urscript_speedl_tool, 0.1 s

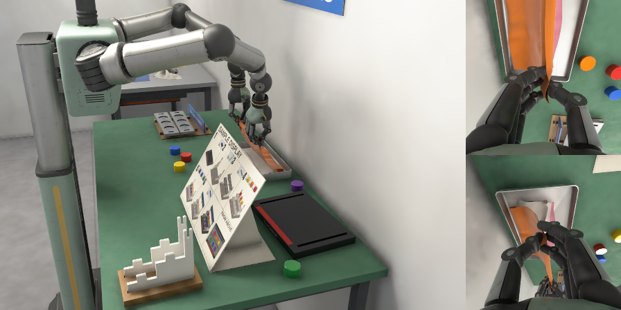R 98 641 1494, 0 98 18, -96 5 -29, 0, tips 0 -6 146, 23 -1 145, 0 10 149, -23 -1 145. L 36 642 1684, 7 100 -4, -96 6 -29, 0, tips 0 7 145, 23 1 146, 0 -8 149, -23 3 145. Base. Camera 1617, 0 43 90, 100 -1 0

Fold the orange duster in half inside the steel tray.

speedl(in_tool([0.007, 0.037, 0.035, -0.04, 0.01, 0.04]), a=5) # right
rq_move(255) # right
set_thumb([0.000, 0.000, 0.000]) # right
set_index([0.000, 0.000, 0.000]) # right
set_middle([0.000, 0.000, 0.000]) # right
set_ring([0.000, 0.000, 0.000]) # right
speedl(in_tool([0.000, 0.040, 0.033, -0.02, -0.01, 0.01]), a=5) # left
rq_move(254) # left
set_thumb([0.000, 0.000, 0.000]) # left
set_index([0.000, 0.000, 0.000]) # left
set_middle([0.000, 0.000, 0.000]) # left
set_ring([0.000, 0.000, 0.000]) # left
set_base([0.000, 0.000, 0.00])
